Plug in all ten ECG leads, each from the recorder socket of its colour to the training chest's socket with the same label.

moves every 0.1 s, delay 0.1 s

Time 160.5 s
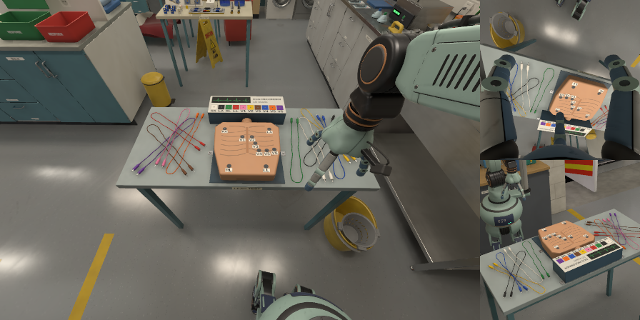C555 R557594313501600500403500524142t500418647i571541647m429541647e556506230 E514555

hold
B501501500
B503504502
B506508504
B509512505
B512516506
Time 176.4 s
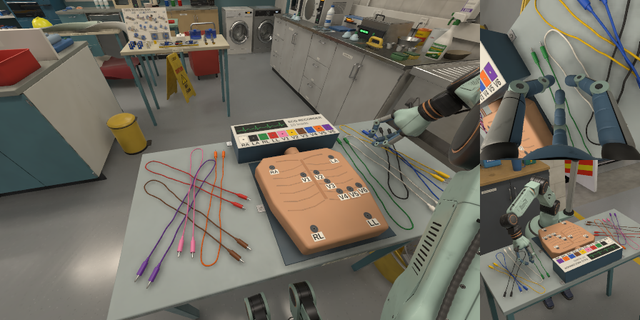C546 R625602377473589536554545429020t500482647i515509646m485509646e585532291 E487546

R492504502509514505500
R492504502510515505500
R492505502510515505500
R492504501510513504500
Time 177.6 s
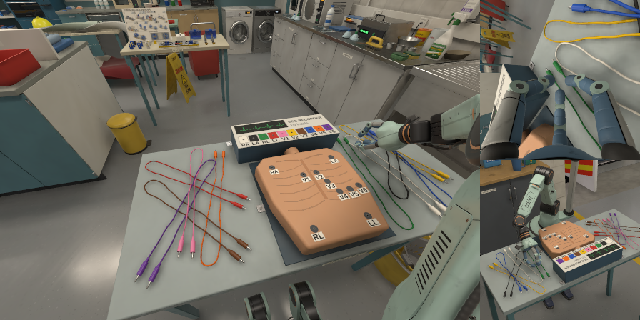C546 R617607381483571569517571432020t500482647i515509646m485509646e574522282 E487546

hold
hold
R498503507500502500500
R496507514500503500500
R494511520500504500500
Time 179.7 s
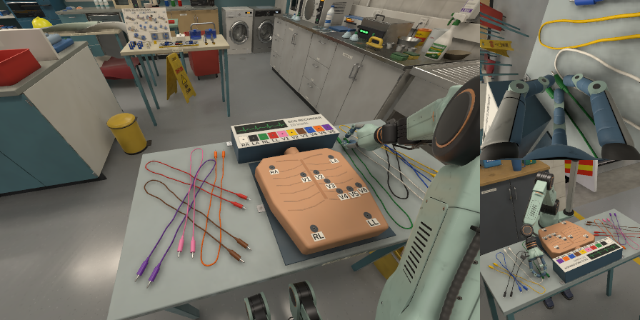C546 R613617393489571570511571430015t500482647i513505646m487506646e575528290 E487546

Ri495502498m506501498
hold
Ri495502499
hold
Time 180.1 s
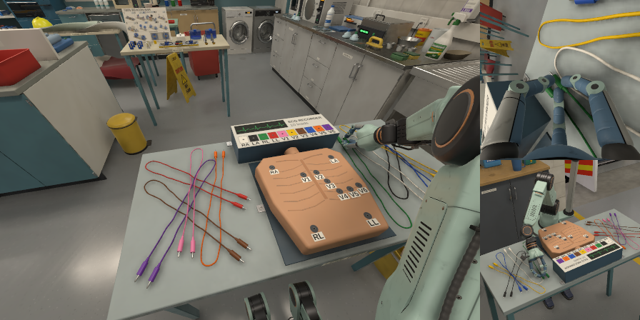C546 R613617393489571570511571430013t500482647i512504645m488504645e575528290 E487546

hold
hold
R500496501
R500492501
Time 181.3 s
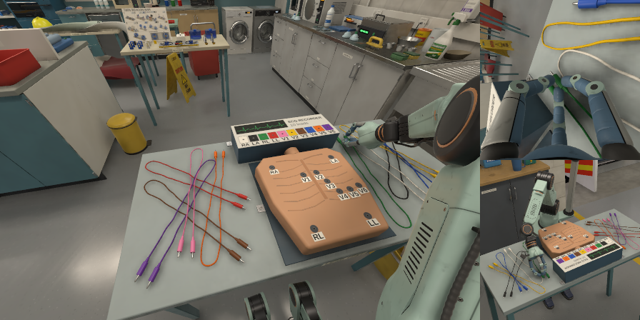C546 R613615393489571570511571430011t500482647i511503646m490502645e575528289 E487546

Ri484499493m515500493
hold
hold
hold
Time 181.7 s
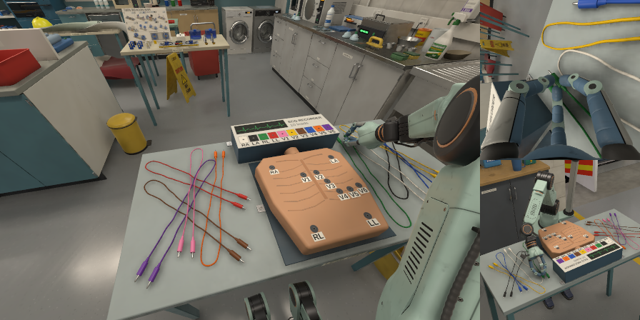C546 R613615393489571570511571430010t500482647i512501646m490500645e575528289 E487546

hold
hold
R500493500
R500486500499499500500
R499480501496495500500
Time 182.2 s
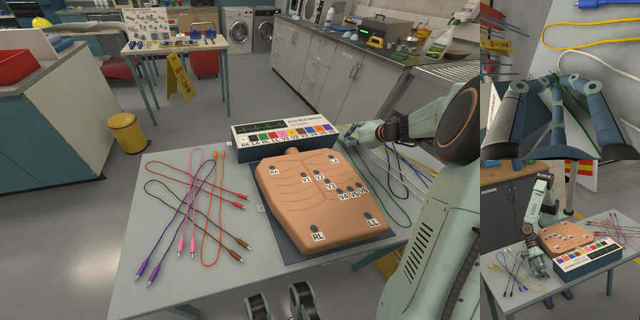C546 R613614393489571570511571430010t500482647i512501646m490500645e574527289 E487546

R497477501493491499500
R495474500491489498500
R493471500489487497500
R489472500489486496500
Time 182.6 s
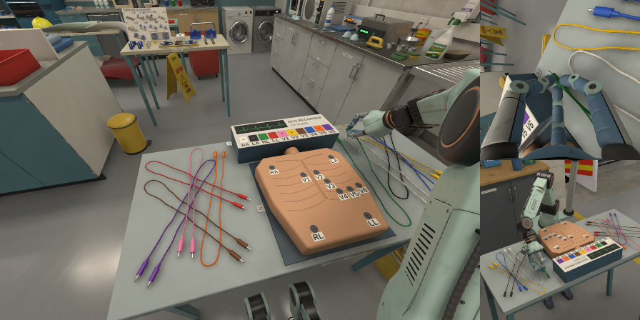C546 R612604393483577561521564426010t500482647i512501646m490500645e575527288 E487546

R486474500489485496500
R482476499489485495500
R479479498489486494500
R475481498490486494500
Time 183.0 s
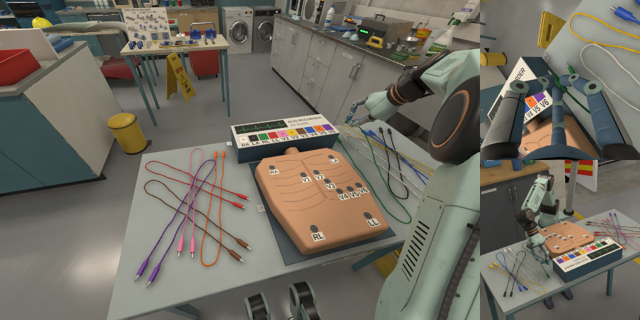C546 R606593392477587543541549423010t500482647i512501646m490500645e575529292 E487546

R473484498490486494500
R473487498490485493500
R471488498491485492500
R470489497491486492500
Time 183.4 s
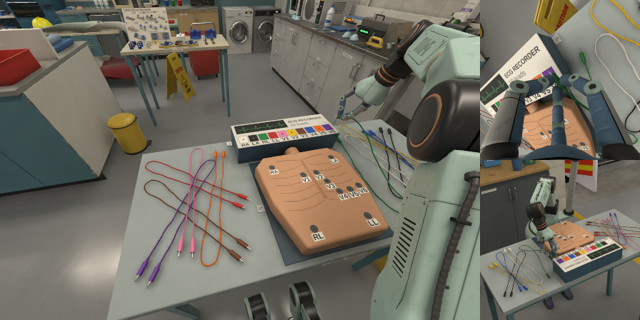C546 R595586390480595524561532428010t500482647i512501646m490500645e572532296 E487546

R470491497491486492500
R470493497492485491500
R469494497493485491500
R468495497493486490500
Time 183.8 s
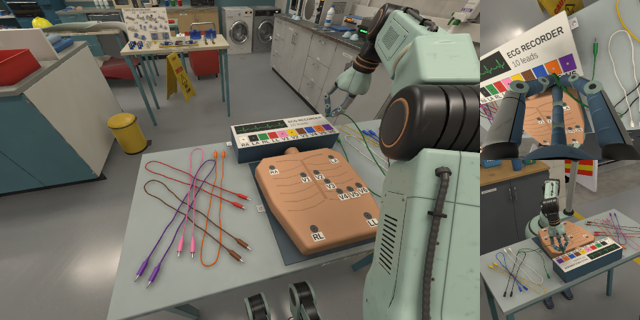C546 R582582388489599508579514440010t500482647i512501646m490500645e566535301 E487546

R468496497493486490500
R468496496494486490500
R469497496495486489500
R468497496496485488500
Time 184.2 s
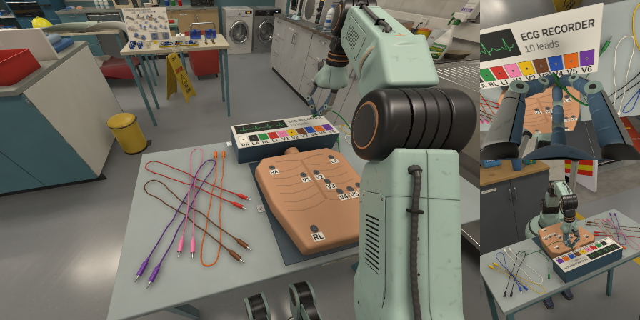C546 R569580387504600498590496457010t500482647i512501646m490500645e558538304 E487546

R468498496496485489500
R469499496496486489500
R469500496497486488500
R468500495498486488500
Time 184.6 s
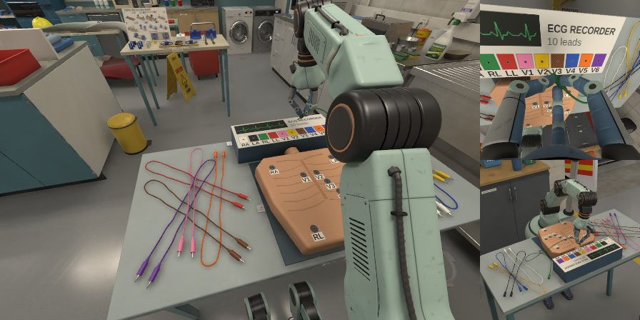C546 R556579385522597495595478479010t500482647i512501646m490500645e548538304 E487546

R468499495499486488500
R469500495499486488500
R469501495500486488500
R468501495501486488500
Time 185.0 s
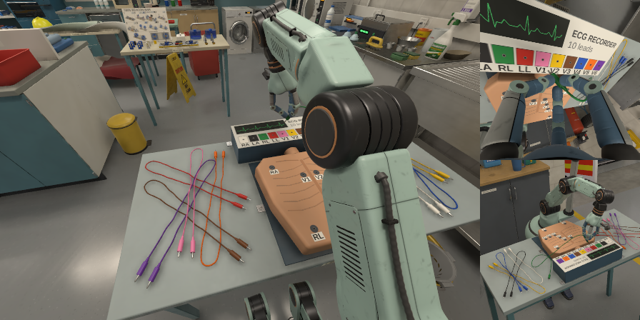C546 R543579383540592499592460500010t500482647i512501646m490500645e539536300 E487546

R469501495501486489500
R469502495502486489500
R469502494503486488500
R469502494503486488500
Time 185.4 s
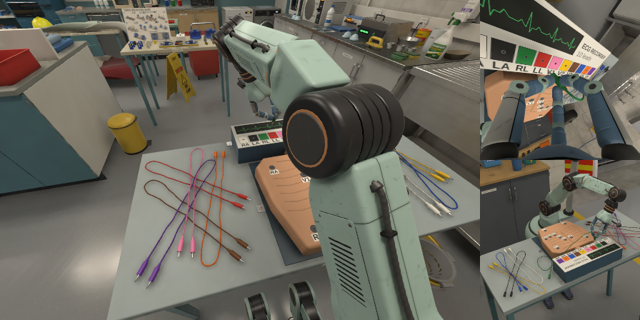C546 R529579381555583511581444517010t500482647i512501646m490500645e531534295 E487546

R470503495503486489500
R472503495504487490500
R476502495504489492500
R481501496503492495500
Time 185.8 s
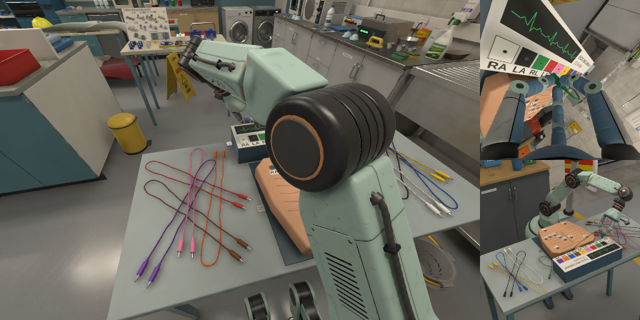C546 R517580379564572528565430529010t500482647i512501646m490500645e525532290 E487546

R486501498502496497500
R491501499501498498500
R493501499
hold
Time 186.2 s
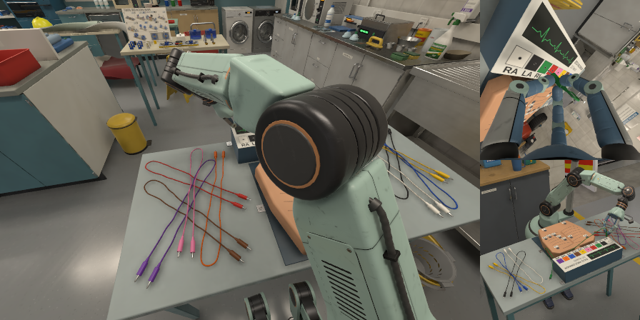C546 R510580378566566535558425532010t500482647i512501646m490500645e522531288 E487546

hold
hold
hold
hold
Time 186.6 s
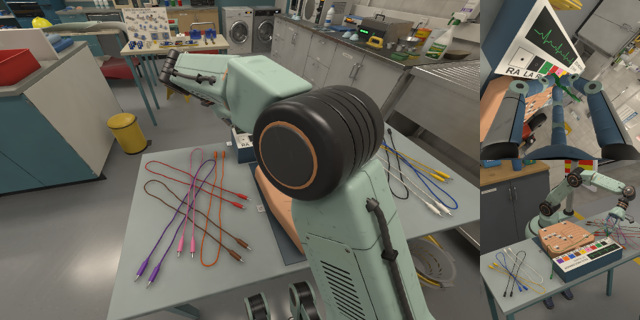C546 R509580378566566536558425532010t500482647i512501646m490500645e522532288 E487546

hold
hold
hold
hold
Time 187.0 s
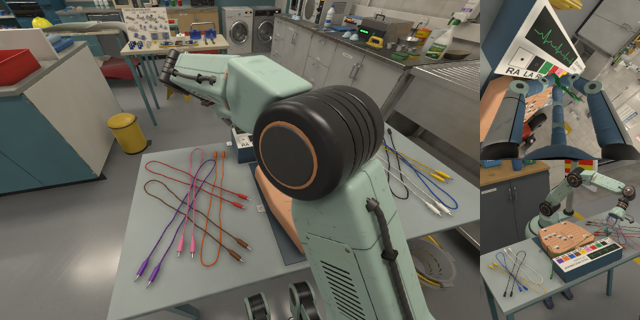C546 R509580378566567536558425532010t500482647i512501646m490500645e522532288 E487546

hold
hold
R504505501499500500500
R509510501
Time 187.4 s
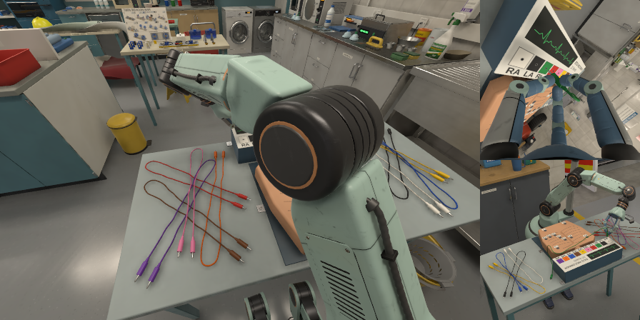C546 R509580378566567536558425532010t500482647i512501646m490500645e522532288 E487546

R514513500499500501500
R517514499
R517512499
R515508499
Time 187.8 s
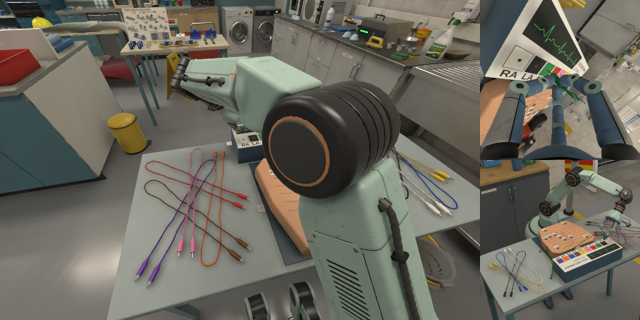C546 R515585378565567535559426533010t500482647i512501646m490500645e525530288 E487546

R511503499
R508501499
hold
hold
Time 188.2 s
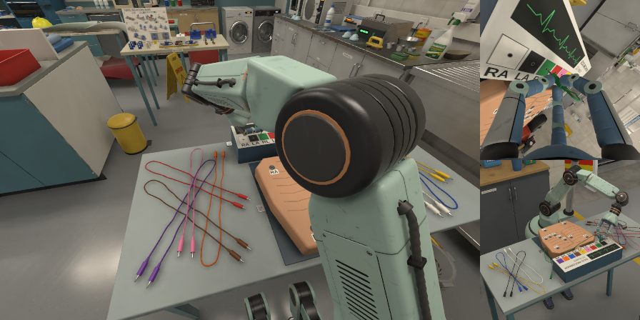C546 R520587378565568535559426533010t500482647i512501646m490500645e528528286 E487546

hold
hold
hold
hold
R501502500
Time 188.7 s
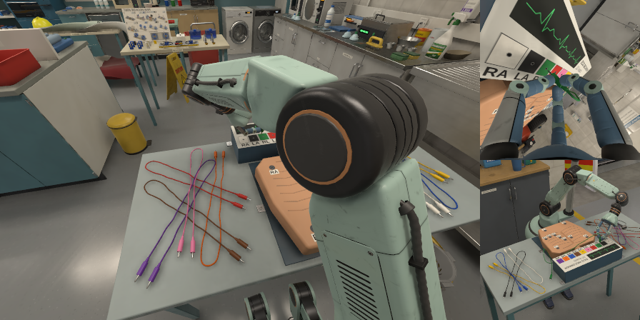C546 R520587378565568535559426533010t500482647i512501646m490500645e528528286 E487546

R501503500500501501500
R501503500
R501503499
R503503499
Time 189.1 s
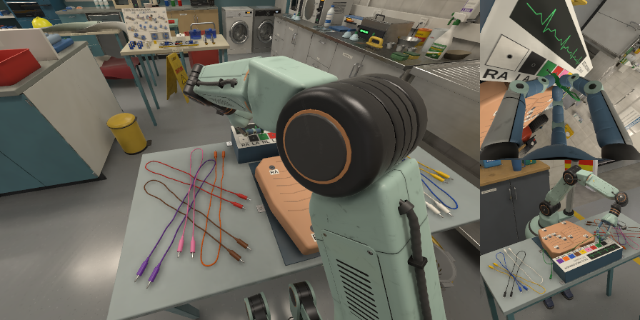C546 R520589378565568534560427532010t500482647i512501646m490500645e528528287 E487546

R503502500
R503502500
R503502500
R503502500
